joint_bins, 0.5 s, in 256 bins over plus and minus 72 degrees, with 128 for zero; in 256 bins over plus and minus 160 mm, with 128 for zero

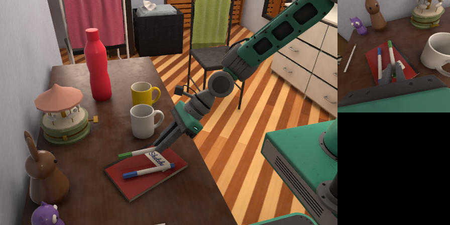R joints -47 -1 50 99 -29 -2 143, 277 472 805, -2 69 -72, 100 3 0, 13. Torso joints 458. Camera -308 605 1353, 79 -22 -58, -26 -96 1

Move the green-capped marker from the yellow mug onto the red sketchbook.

128 130 129 127 129 127 128 22 128
